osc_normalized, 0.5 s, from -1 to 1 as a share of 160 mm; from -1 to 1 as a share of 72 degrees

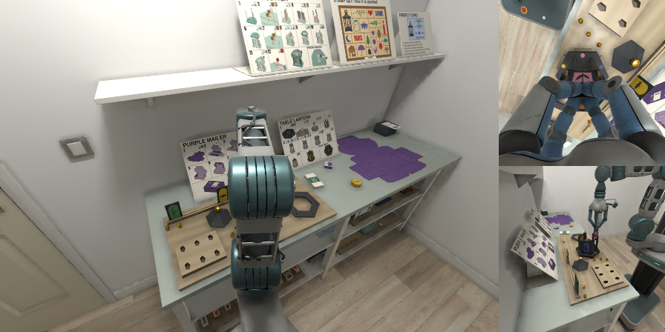R 416 -232 258, 0 0 -100, 90 -44 0, 4, tips 0 -12 157, 12 0 157, 0 12 157, -11 0 157. Base. Camera 7 107 752, 63 -52 -58, -64 -77 0

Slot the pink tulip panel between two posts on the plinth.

[0.014, -0.001, -0.392, 0.001, 0.001, -0.007, 1.00, 0.000, 0.000, 0.000, 0.000, 0.000, 0.000, 0.000, 0.000, 0.000, 0.000, 0.000, 0.000, 0.000, 0.000, 0.000]
